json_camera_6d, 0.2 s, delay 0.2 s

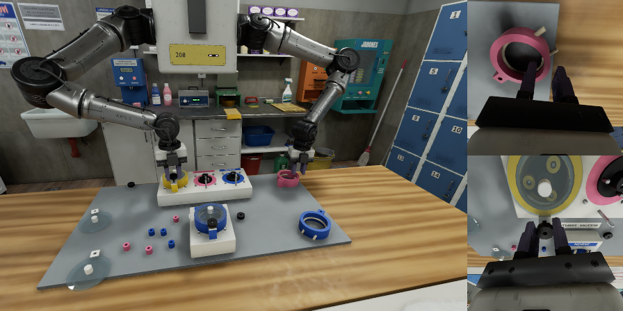R -206 65 739, -2 91 42, 93 -14 34, 25. L 273 63 918, -2 91 42, 100 1 3, 29. Base. Camera 504, 2 -91 -42
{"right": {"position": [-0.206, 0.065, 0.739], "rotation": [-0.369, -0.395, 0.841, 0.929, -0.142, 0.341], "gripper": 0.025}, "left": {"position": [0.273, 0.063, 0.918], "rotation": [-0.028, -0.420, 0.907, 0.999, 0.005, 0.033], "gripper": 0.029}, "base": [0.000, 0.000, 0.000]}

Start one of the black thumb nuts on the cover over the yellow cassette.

{"right": {"position": [-0.207, 0.076, 0.743], "rotation": [-0.369, -0.394, 0.842, 0.929, -0.142, 0.341], "gripper": 0.001}, "left": {"position": [0.273, 0.063, 0.918], "rotation": [-0.028, -0.420, 0.907, 0.999, 0.005, 0.033], "gripper": 0.029}, "base": [0.000, 0.000, 0.000]}
